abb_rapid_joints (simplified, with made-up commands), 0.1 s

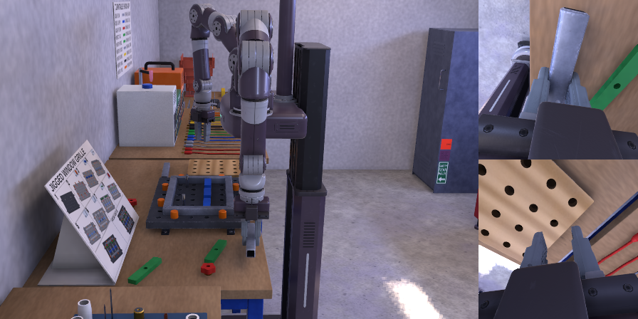R joints 53 45 19 123 -1 -7 -103, 223 -408 128, 1 0 -100, 77 -64 1, 35. L joints 88 26 77 84 1 -7 -3, 67 411 50, 0 1 -100, 100 -6 0, 25. Torso joints 869. Base. Camera 161 1751 692, -4 -96 -29, -100 4 2
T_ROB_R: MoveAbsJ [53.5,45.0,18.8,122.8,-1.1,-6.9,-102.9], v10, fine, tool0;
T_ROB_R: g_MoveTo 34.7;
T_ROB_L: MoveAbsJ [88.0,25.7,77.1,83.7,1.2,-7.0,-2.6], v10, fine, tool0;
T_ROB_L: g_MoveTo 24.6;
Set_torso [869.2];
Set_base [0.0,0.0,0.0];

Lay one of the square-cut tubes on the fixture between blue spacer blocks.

T_ROB_R: MoveAbsJ [53.5,45.0,18.8,122.8,-1.2,-6.9,-102.8], v10, fine, tool0;
T_ROB_L: MoveAbsJ [78.7,17.1,77.5,91.5,-1.7,-6.2,2.1], v400, fine, tool0;
T_ROB_L: g_MoveTo 0.0;
Set_base [-0.1,0.0,0.0];
